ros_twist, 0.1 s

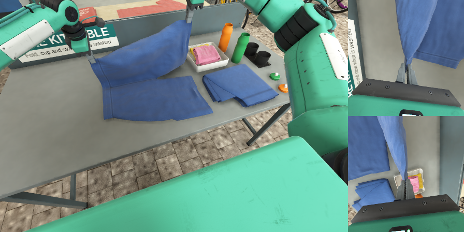R 762 -301 277, 27 -2 -96, 96 -1 27, 3. L 769 134 173, 27 0 -96, -96 1 -27, 6. Base. Camera 126 -24 542, 55 -18 -82, -32 -95 0

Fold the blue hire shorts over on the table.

right_twist: {linear: {x: 0.000, y: 0.000, z: 0.000}, angular: {x: 0.00, y: 0.00, z: 0.00}}
right_gripper: {position: 0.005}
left_twist: {linear: {x: 0.000, y: 0.000, z: 0.000}, angular: {x: 0.00, y: 0.00, z: 0.00}}
left_gripper: {position: 0.007}
cmd_vel: {linear: {x: 0.000, y: 0.000}, angular: {z: 0.00}}
